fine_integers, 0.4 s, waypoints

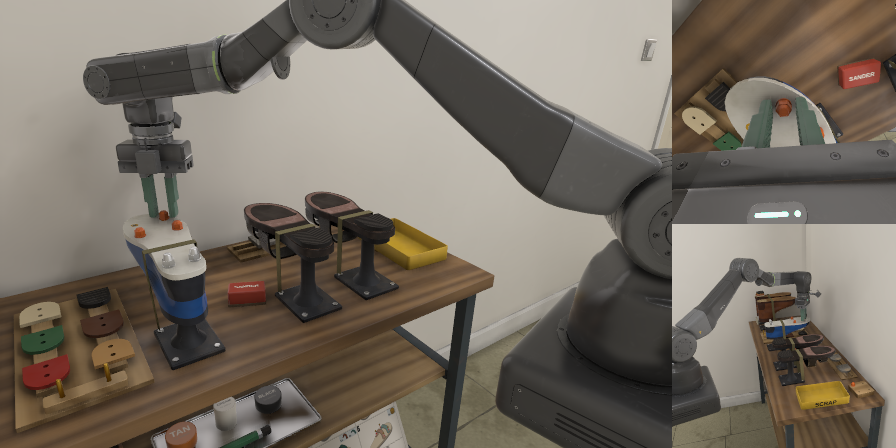R 747 257 174, 0 0 -100, -71 -71 0, 24. Base. Camera 7 589 452, 64 -67 -37, -72 -69 1
74695,25688,17384,29002,-12013,-21,2381,0,0,0

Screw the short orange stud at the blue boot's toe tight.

74683,25688,17392,31048,-4523,-18,2380,-8,-13,0
